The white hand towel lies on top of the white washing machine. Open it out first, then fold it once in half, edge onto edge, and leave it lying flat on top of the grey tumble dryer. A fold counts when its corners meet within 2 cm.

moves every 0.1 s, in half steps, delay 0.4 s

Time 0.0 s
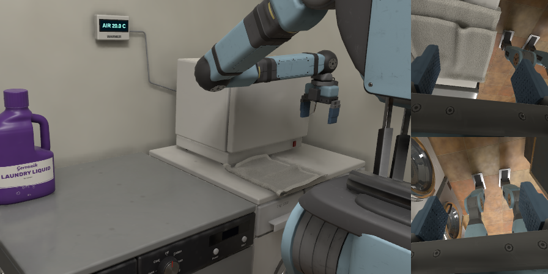C515 R703575508500600500566500425094e689558413 L595572585500600500566500425094e508531537

hold
E491498
E468492
E436484
E403476
L500500500 E378469
E365466
E365466
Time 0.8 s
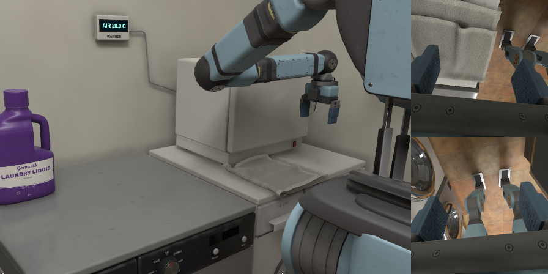C515 R703575508500600500566500425094e689558413 L595572585500600500566500425094e508531537

E380470
E407477
E443486
hold
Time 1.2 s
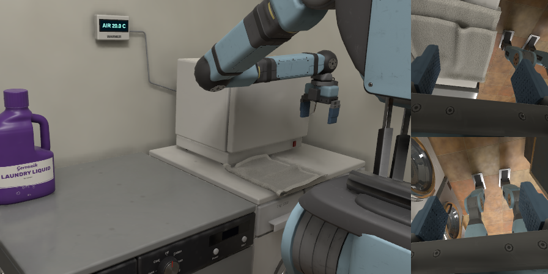C515 R703575508500600500566500425094e689558413 L595572585500600500566500425094e508531537

hold
hold
hold
hold
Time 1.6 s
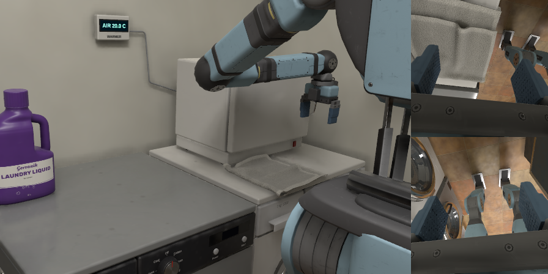C515 R703575508500600500566500425094e689558413 L595572585500600500566500425094e508531537

hold
L499506498499486503460
L496512497497472508460
L496514495496466511460
L496514495496466511460
L497516495495466509500
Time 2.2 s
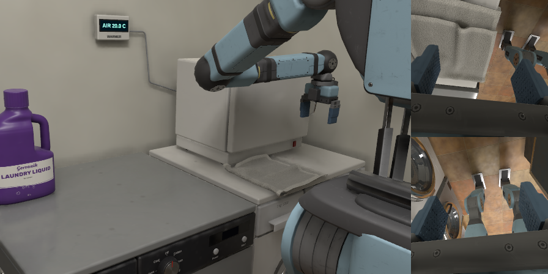C515 R703575508500600500566500425094e689558413 L595572585500600500566500425094e508531537

L497514495497466508500
L496514495498466510500e508502503
L496514495496466511500e503488512
L496514495495468509500e501482515
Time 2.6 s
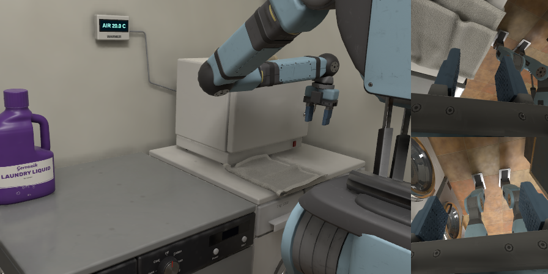C515 R703575508500600500566500425094e689558413 L594575584493600496584504445040e511536536

L497514495497468508500e500486513
L496512495497466508500e504494509
L497514495495466509500e505496506
L497514495495466509500e506492508
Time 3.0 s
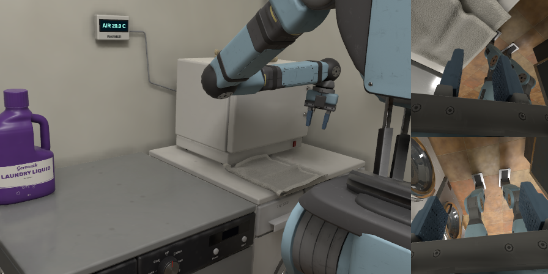C515 R703575508500600500566500425094e689558413 L594578583488599492594509466040e513536537

L497514495498468510500e505496506
L496514495498468510500e505496506
L497514495495466509500e503494507
L498512496495466509500e504496505
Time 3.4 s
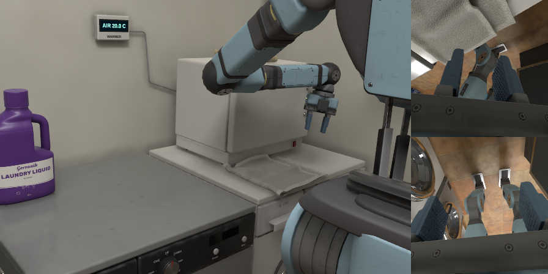C515 R703575508500600500566500425094e689558413 L593581582484597484599515494040e513533540

L497514495497466508500e503496505
L497514495497466508500e502492508
L497514495495468509500e504498505
L498512496495468509500
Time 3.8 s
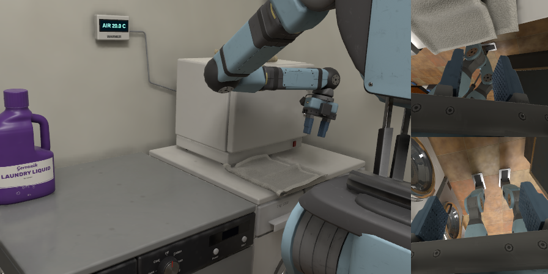C515 R703575508500600500566500425094e689558413 L592584581482596478596522515040e514533541

L499512494497466508500
L497514495498466510500e502502499
L497514495496468511500e499490507
L498514496497466508500e500496504
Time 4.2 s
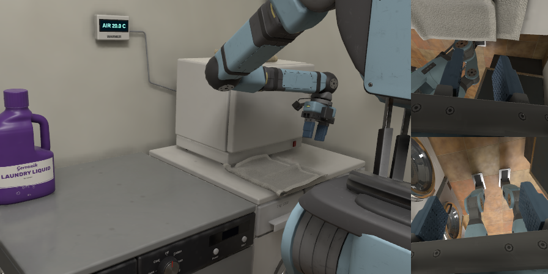C515 R703575508500600500566500425094e689558413 L592587580482594470586530541040e515533542

L500512496497468508500
L500506496498482505500
L499502498
hold
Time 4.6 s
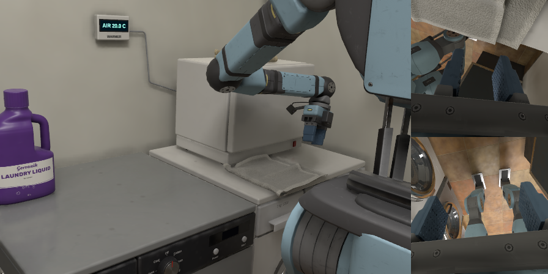C515 R703575508500600500566500425094e689559413 L591590578484592463570537561040e516532542

L500500500500500500500
L499502503502500499500
L491512509511504495500
L484522517521508488500
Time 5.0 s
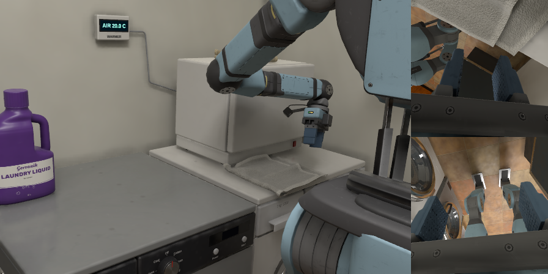C515 R703575508500600500566500425094e689559413 L591592578485591461562540568040e516533541

L480526518526510485500
L481526520527510487500
L481526520527510487500
L481526520526510485500
L482526518526510485500
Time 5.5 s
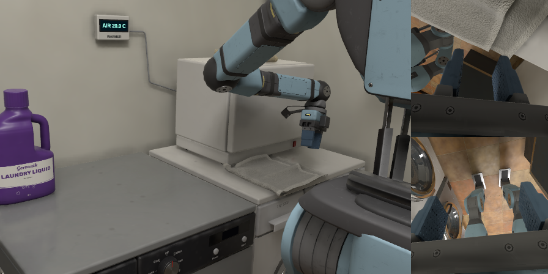C515 R703575508500600500566500425094e690559413 L589595580489595471566528569040e510531540

L484528517525510488500
L488538512518506491500
L493546508511504495500
L495546504
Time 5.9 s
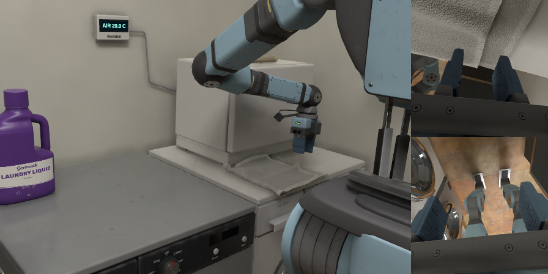C515 R703575508500600500566500425094e689559413 L585601585498600491573507568040e503528537

L499538503
L500530500
L502522499
L500512500
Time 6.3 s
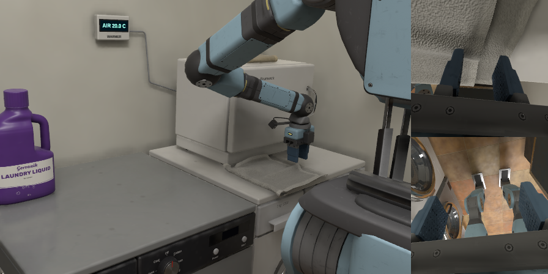C515 R703575508500600500566500425094e689559413 L582608587504600503576495564040e501529534

hold
hold
L496504495500500500460
L492502493
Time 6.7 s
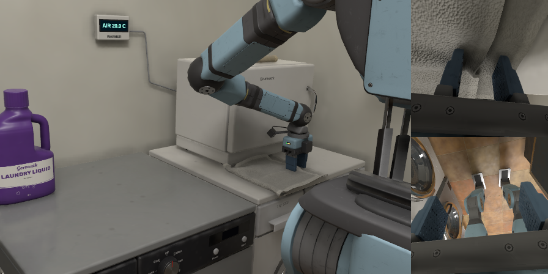C515 R703575508500600500566500425094e689559413 L582615587504600503577495564040e504533533

L489502492
L489502492
L489502492
L489504492
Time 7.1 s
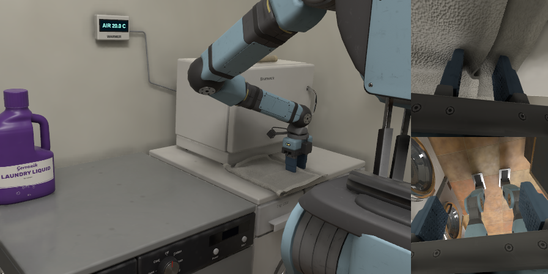C515 R703575508500600500566500425094e689559413 L581615587504600503577495564026e503533533

L493502495
hold
hold
hold
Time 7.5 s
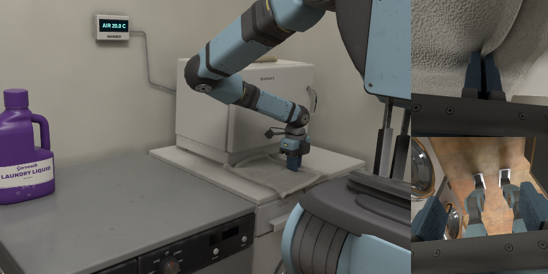C515 R703575508500600500566500425094e689559413 L579615585504600504577495564003e500531532

L493496495510498489500
L488490488520496477500
L485486487522498472500e446460475
L486484489524498471500e449462473
L489486490522500472500
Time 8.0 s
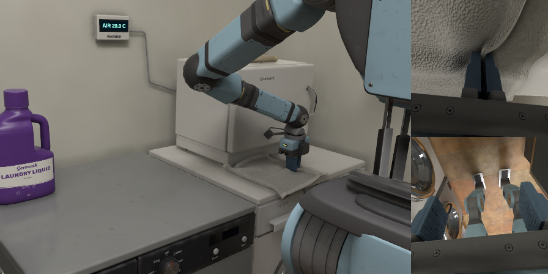C515 R703575508500600500566500425094e689559413 L579615585505600505576493564003e498530531

L489488487519502471500
L489490490518502469500
L488490488520504468500
L488488488518504469500
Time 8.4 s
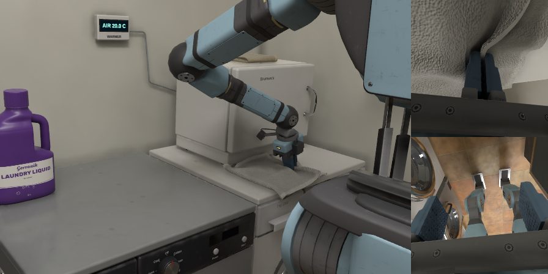C515 R703575508500600500566500425094e689558413 L576612582525594522571467562003e487522525

L485486487517504470500
L475476481507508477500
L464470471496510487500
L458470463493508495500
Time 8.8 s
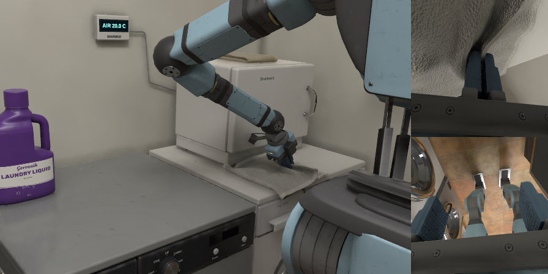C515 R703575508500600500566500425094e689558413 L574610580544584532563446555003e481521518

L453476458496506497500
L459486466
L472494478
L476498487500498500500e483496473
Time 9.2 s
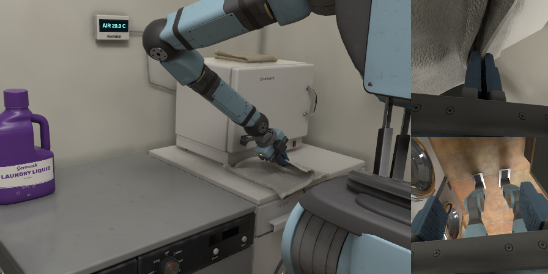C515 R703575508500600500566500425094e689558413 L567604574560573533555433549003e474502520

L478498486e478514455
L481496483500500500500e476522445
L481494483e476522441
L465496473e471536407
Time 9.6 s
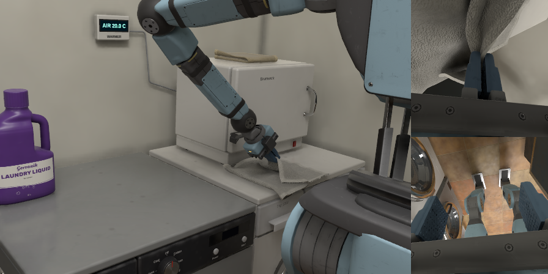C515 R703575508500600500566500425094e689558413 L559601568561573531556433549003e471495517

L440500458e466554354
L423500446e473560327
L421498440e488552331
L419500441e503542343
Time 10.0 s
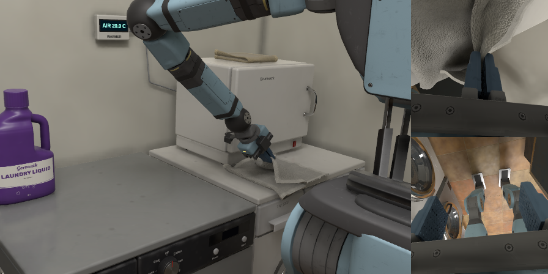C515 R703575508500600500566500425094e689558413 L554600564560573531556433549003e465501502

L420502445e515536360
L420502445e523530372
L420502445e529524384
L419502446e535524397
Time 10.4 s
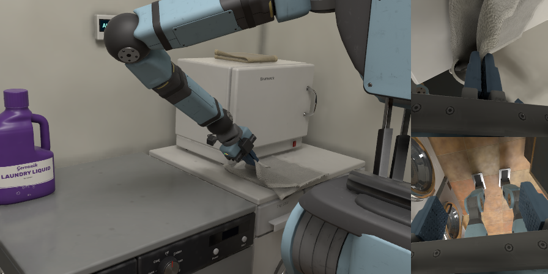C515 R703575508500600500566500425094e690559413 L537600552561573531556433549003e462512466

L420500445e546534398
L420500445e557544402
L420502445e565548413
L420502445502500499500e570552429
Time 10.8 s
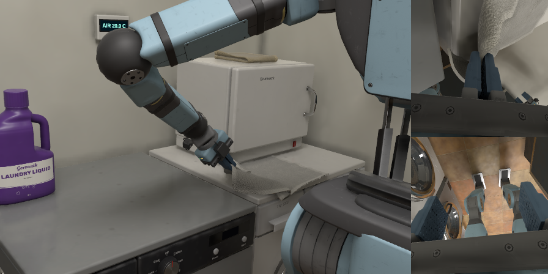C515 R703575508500600500566500425094e689558413 L519600540561573531556433549003e468518439

L420502445e572554441
L420504445504500498500e570556456
L420504445505500497500e568554470
L420504445505500497500e556546482
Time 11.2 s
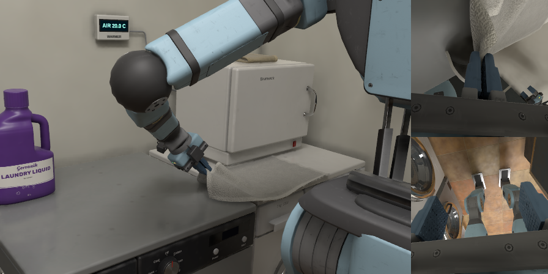C515 R703575508500600500566500425094e689558413 L501600527561573531556433549003e482528420

L421504447506500499500e529522491
L421504447508500498500e516514497
L419504446507500497500e511512504
L421506447505500497500e496502506
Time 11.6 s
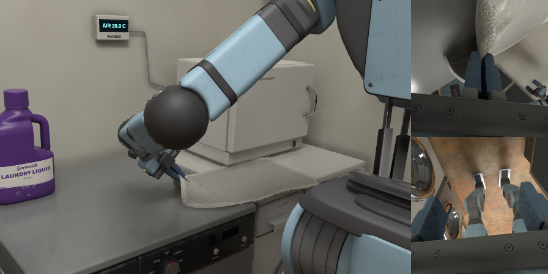C515 R703575508500600500566500425094e689558413 L484600515562571533554430547003e496539412

L422504449506500499500e484490508
L429506454509498500500e486492507
L439512460509494500500
L451520468507492501500
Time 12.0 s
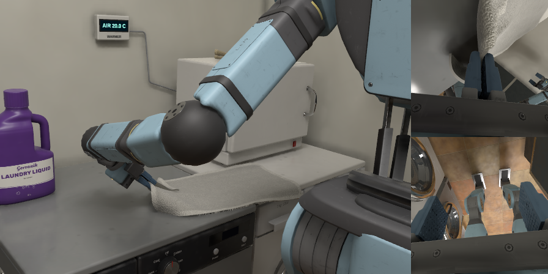C515 R703575508500600500566500425094e689558413 L468601504563568537553427543003e499541411

L462530476507492501500
L476538487505494502500
L488542494
L496532497
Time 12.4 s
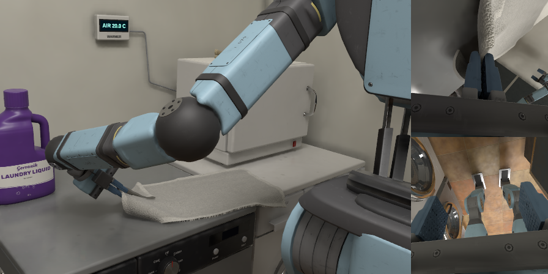C515 R703575508500600500566500425094e689558413 L451603492563565543551424540003e496540413

L499514498
hold
R500500500
L500500500500500500540
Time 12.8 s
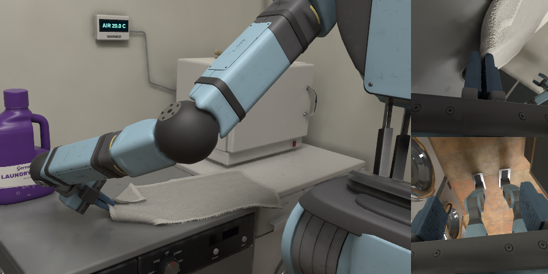C515 R703575508500600500566500425094e689558413 L447612489561564547551423539003e496542417

L500498500500500500540
L500492500500500500540
L500484500500500500534
L493484495500500500500
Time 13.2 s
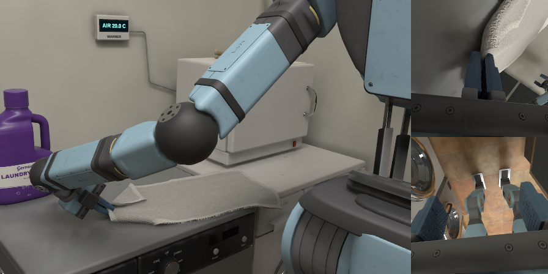C515 R703575508500600500566500425094e689558413 L447612489560564547551424539003e496542417

L485484487
L482478491
L479470484
L475464476
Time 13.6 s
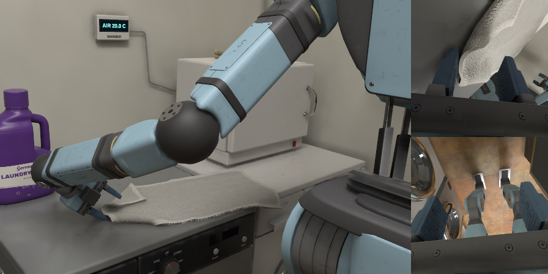C515 R703575508500600500566500425094e689558413 L448609489561564547551423540060e495541416

L479464475495500504500
L492466475488502508500e504478471
L511466477484504512500e518488465
L526464481479506517500e528496462
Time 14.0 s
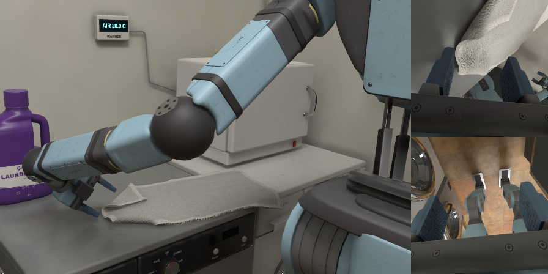C515 R703575508500600500566500425094e689558413 L443604486561564547551423539060e493538414

L535466481477506517500e534500464
L534466479476506518500e527492465
L533468480475506517500e522486467
L531466481476506516500e523494474
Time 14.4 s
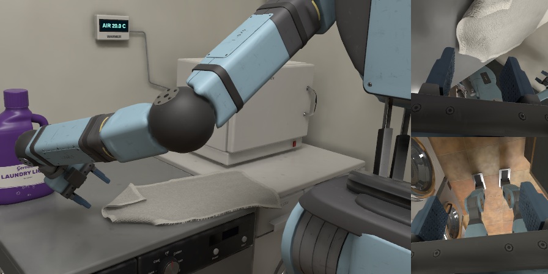C515 R703575508500600500566500425094e689559413 L443596481556573539557432545060e497535407

L533466482477506518500e523492474
L533466482476506518500e515480471
L524474486482504513500
L510490493
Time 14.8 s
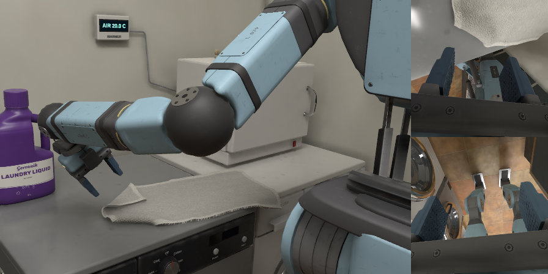C515 R703575508500600500566500425094e689558413 L450589477547586522568450554060e503533399

hold
hold
L500500500502506499473
L500500500514534502500
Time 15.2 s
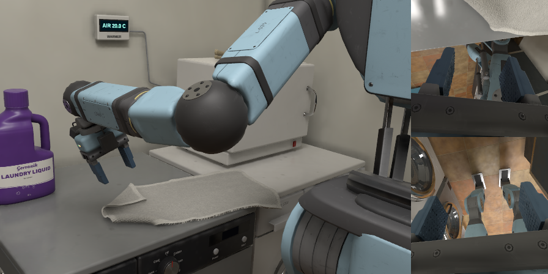C515 R703575508500600500566500425094e689558413 L456583473537593508574466558060e505530395

L500500500527566505500
L500500500531580505500e504508503
L498500501532580507500e510518506
L501500502532580507500
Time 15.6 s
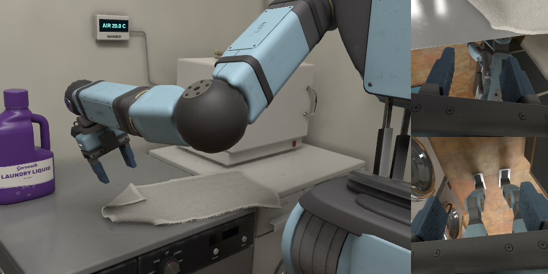C515 R703575508500600500566500425094e689558413 L456583473537593507577465553048e504529395

L500500500532582507500
L500500500534582506500e494488496
L500500500534580506500e505508502
L500500500532580507500e510518506
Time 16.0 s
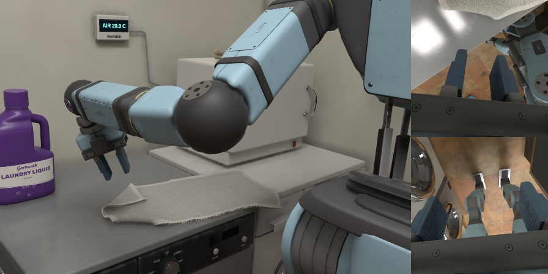C515 R703575508500600500566500425094e689558413 L456583473537593507593463492033e505530395

L500502500530578508500
L498512505516558515500e500502500
L495526509504534522500e510518506
L495532513500524527500e519532511
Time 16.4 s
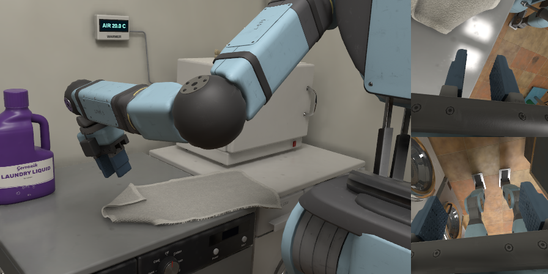C515 R703575508500600500566500425094e689558413 L456583473537592507570477432033e505530395

L493530514498522528500e517524507
L493530514498522528500e511514504
L493530512498522528500e518520505
L494530512500522527500e528530507
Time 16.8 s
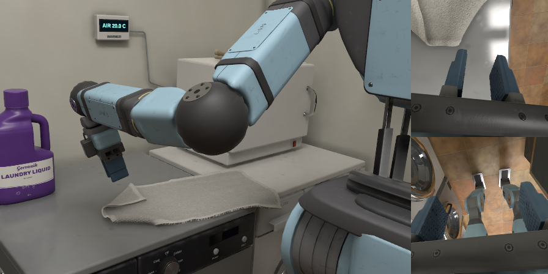C515 R703575508500600500566500425094e689558413 L456586474527596503540492409033e507533396

L495530513500520527500e524524504
L493528514499520529500e513510498
L493526514500520527500e499492494
L497516508499514516500e495488494
